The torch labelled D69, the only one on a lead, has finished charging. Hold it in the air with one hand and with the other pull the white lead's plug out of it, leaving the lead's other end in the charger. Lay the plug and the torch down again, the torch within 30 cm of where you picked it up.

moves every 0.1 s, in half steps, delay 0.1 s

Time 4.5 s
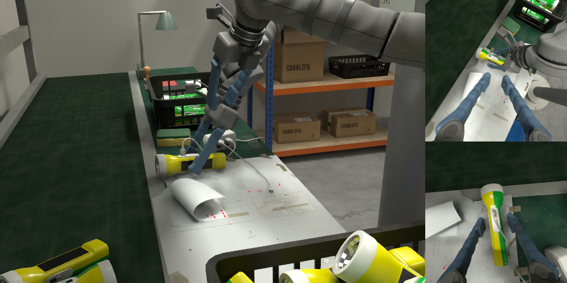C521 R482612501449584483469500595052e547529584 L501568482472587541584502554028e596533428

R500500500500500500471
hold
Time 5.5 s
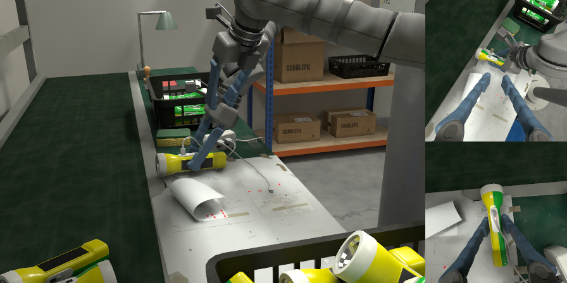C521 R482611502448584483469500595027e547528585 L500568483472586541584501554028e594533429

R525434524500476500500 L463500589
R529432530500472500500 L461500594
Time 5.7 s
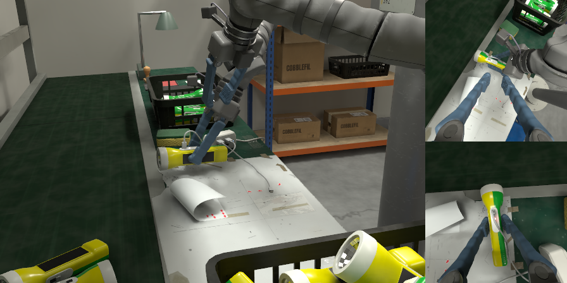C521 R483607503449584482466500594027e544525589 L498568489472587542584501554028e591534432

R536436535500472500500 L461500594
R535444537501474498500 L465500589e446508559
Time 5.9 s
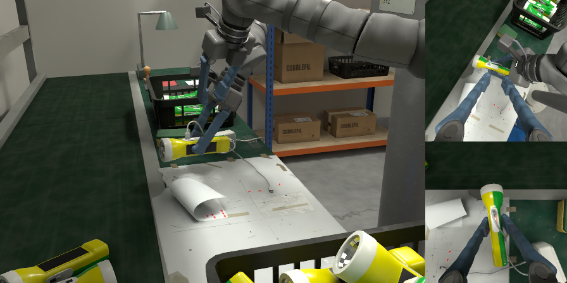C521 R485602505450584478459500591027e541521595 L495568496473587542584501554028e586534436

R532454533501478498500 L470500576
R526466527501484498500 L476500559
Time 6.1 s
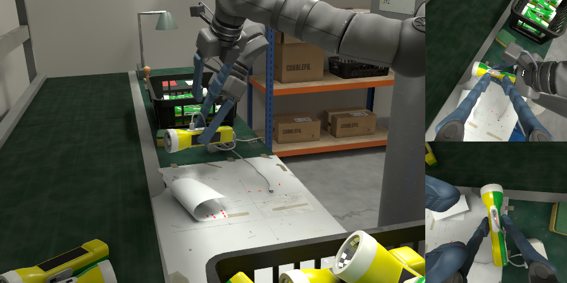C521 R488597508452584474453500588027e538517602 L492568503473587542584501554028e582535440

R519480518500490500500 L484500537
R509490510500494500500 L491500518
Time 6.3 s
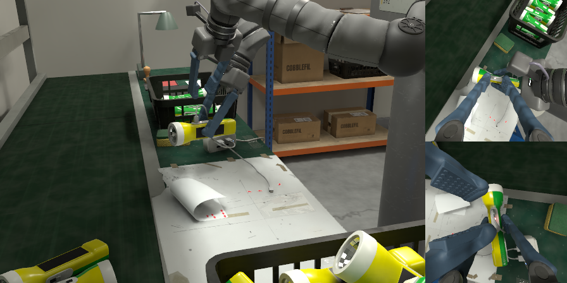C521 R491593511454584471447500585027e537514608 L489568510473587542584501554028e577535445

hold
hold
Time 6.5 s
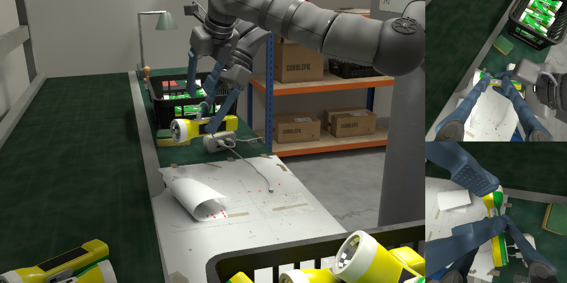C521 R491592511454584471446500584027e537514609 L488568511472587541584501554028e577535446

hold
L505508491502500501500
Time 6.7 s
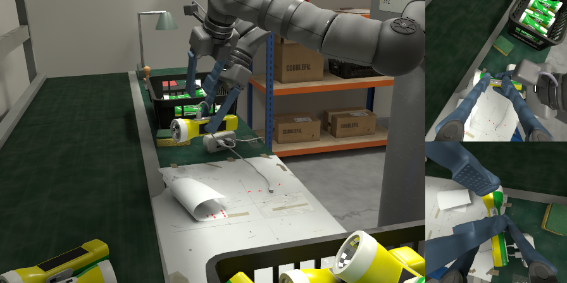C521 R491592512454584471446500584027e537514609 L488568511472587541584501554028e577535446

L511516481504502501500
L515532471505502504500
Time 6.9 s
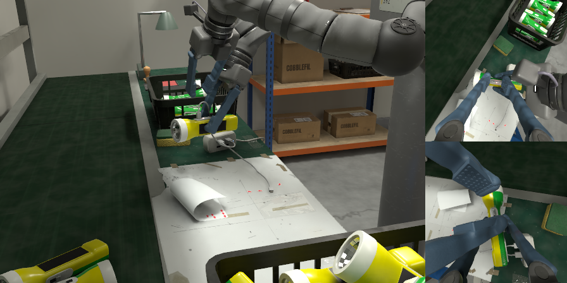C521 R491592512454584471446500584027e537514609 L488569511472587542584501554028e577535446

L515542471507502505500
L506554483507502505500
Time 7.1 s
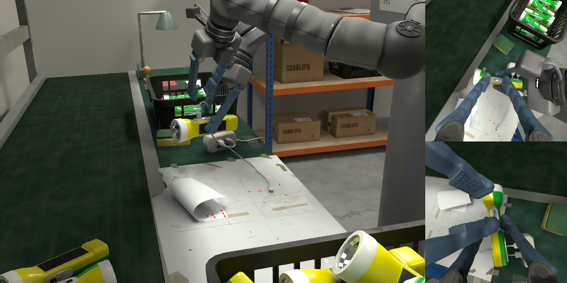C521 R491592511454584471446500584027e537514609 L490571508472586543584501554028e581538443

L496556499507500505500
L488550515
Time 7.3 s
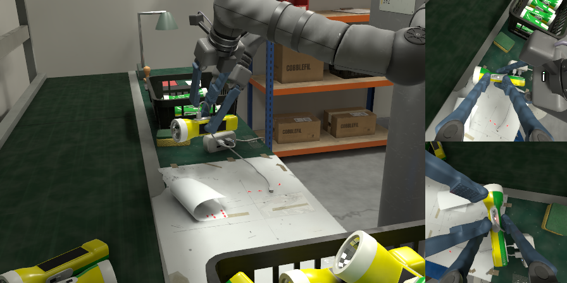C521 R491592511454584471446500584027e537514609 L491574507471585545585501553028e582540443

L483542523
L483530522
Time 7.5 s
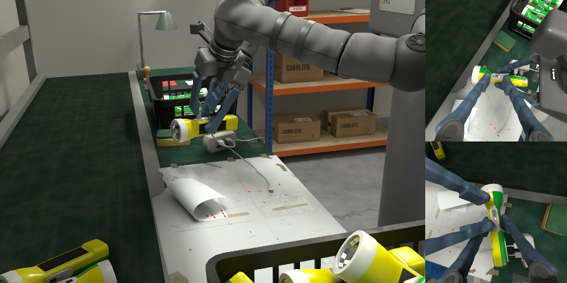C521 R491592512454584471446500584027e537514609 L490579508470584546585501553028e583542443

L487520519
hold
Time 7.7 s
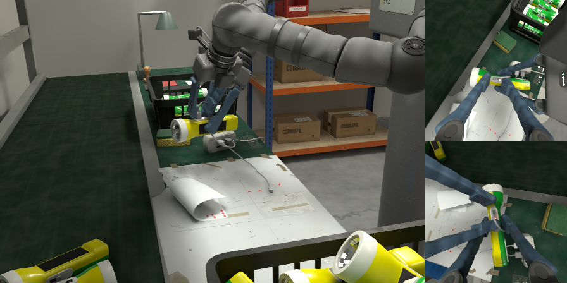C521 R491592511454584471446500584027e537514609 L488582510470583546584501554028e582544446

hold
hold
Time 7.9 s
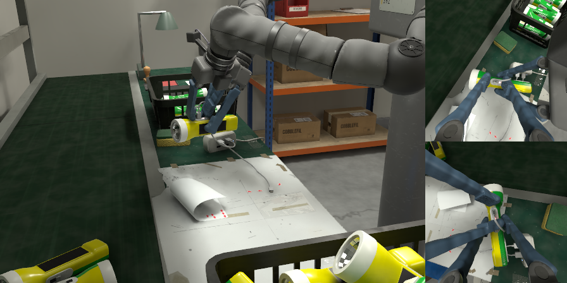C521 R491592511454584471446500584027e537514609 L488583511470583546584501554028e582544447

L500500500500500500472
hold
hold
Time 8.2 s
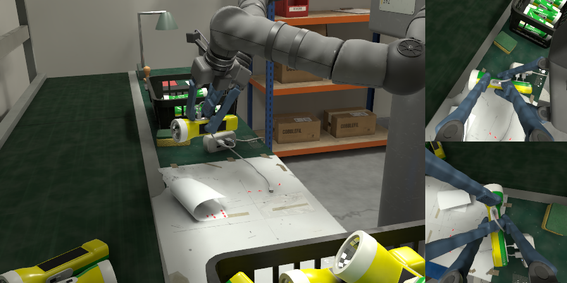C521 R491592511454584471446500584027e537514609 L487583511470583546584501554028e582544447

hold
hold
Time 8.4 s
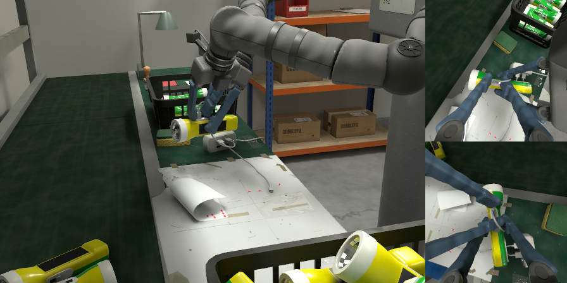C521 R491592511454584471446500584027e537514609 L487583511470583546584501554011e582544447

hold
hold
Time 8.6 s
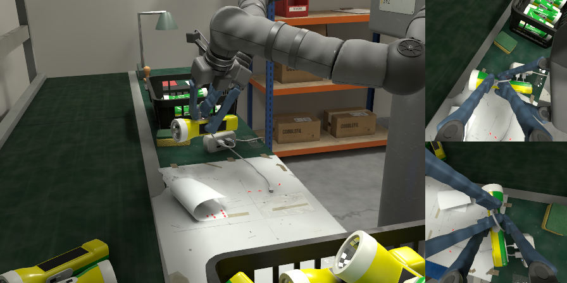C521 R491592511454584471446500584027e537514609 L487583511470583546584501554010e582544447

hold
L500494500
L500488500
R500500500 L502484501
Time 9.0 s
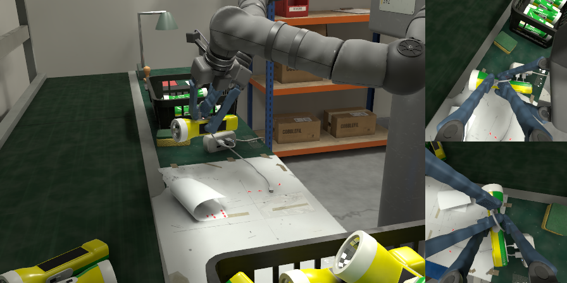C521 R491592511454584471446500584027e537514609 L487583511470583546584501554010e582544447

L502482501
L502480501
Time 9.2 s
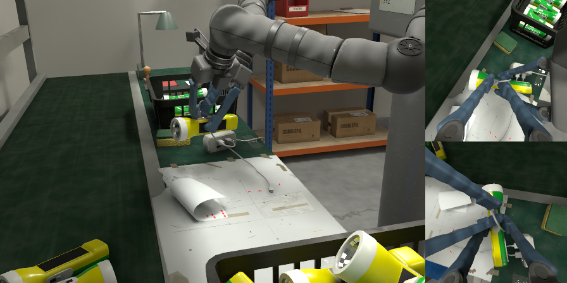C521 R491592511454583470446500584027e537514610 L487582511470584546584501554010e582544447

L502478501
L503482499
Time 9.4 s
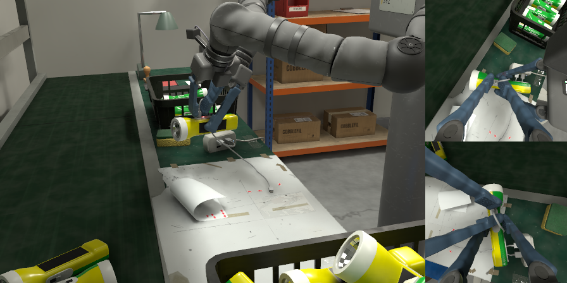C521 R491592512454584471446500584027e537514610 L487580511470583546584501554011e581543446

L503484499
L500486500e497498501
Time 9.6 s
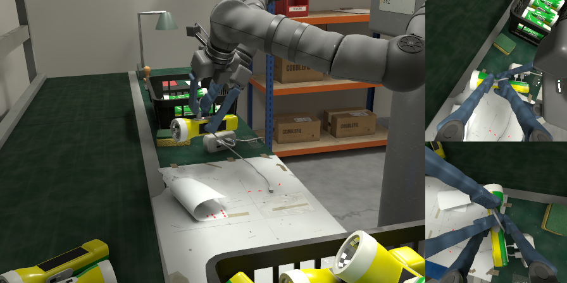C521 R491592512454584471446500584027e537514609 L488579511470583546584501554011e581542446

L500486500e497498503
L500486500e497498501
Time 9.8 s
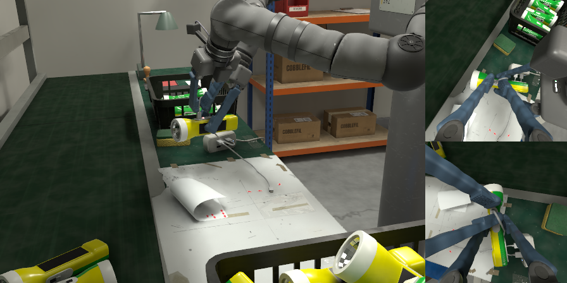C521 R491592511454584471446500584027e537514609 L488578511470583546584501554011e581542446

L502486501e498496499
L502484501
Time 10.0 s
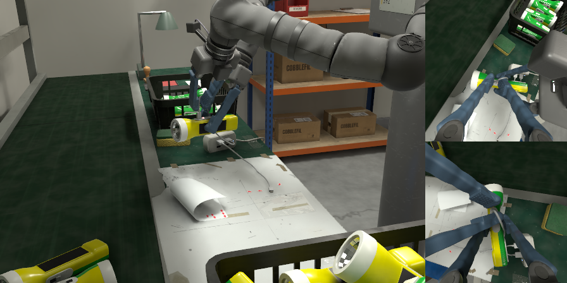C521 R491592512454584471446500584027e537514609 L488577511470583546584501554010e581542446

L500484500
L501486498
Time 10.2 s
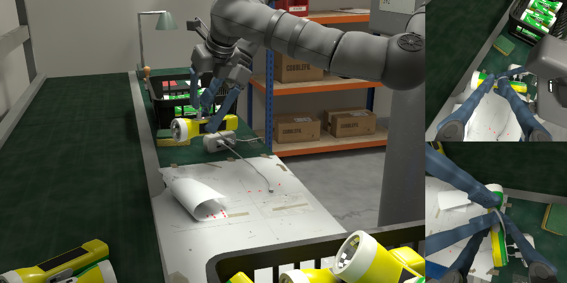C521 R491592512454584471446500584027e537514609 L488576511470583546584501554002e581542446

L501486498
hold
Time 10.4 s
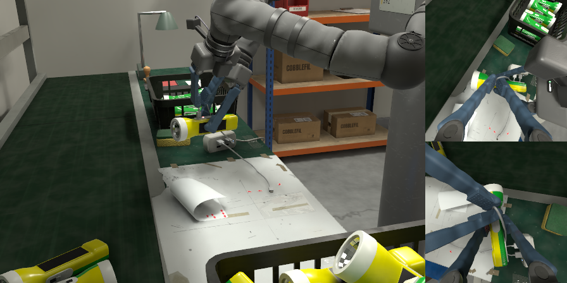C521 R491592511454584470446500584027e537514609 L488575511470584546584501554001e581541446

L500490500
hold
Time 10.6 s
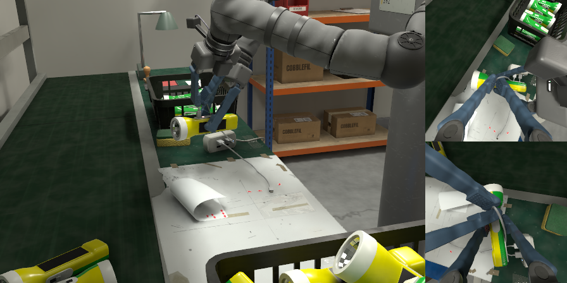C521 R491591511454583470446500584027e537514610 L488575511470584546584501554001e581541445

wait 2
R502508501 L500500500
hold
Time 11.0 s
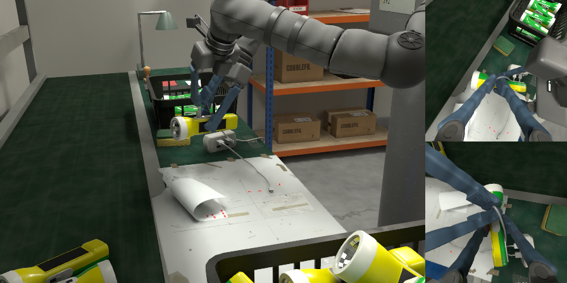C521 R491591511453583470446500584027e537514610 L488575511470584546584501554001e581541446

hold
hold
